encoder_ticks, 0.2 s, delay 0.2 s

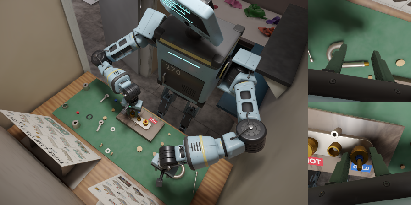R joints 64 41 -75 125 60 -96 56, 325 -153 89, 0 0 -100, 38 -92 0, 40. L joints 110 30 -118 85 99 -67 -125, 522 186 143, 0 0 -100, 4 -100 0, 50. Torso joints 498. Base. Camera 785 244 1058, -51 -29 -81, -57 82 7
2775,2514,1193,3469,2730,953,2685,40,3301,2385,708,3019,3177,1290,622,50,498,0,0,2048

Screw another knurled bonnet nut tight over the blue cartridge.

2783,2516,1184,3469,2733,959,2610,40,3301,2385,708,3019,3177,1290,622,50,498,0,0,2048
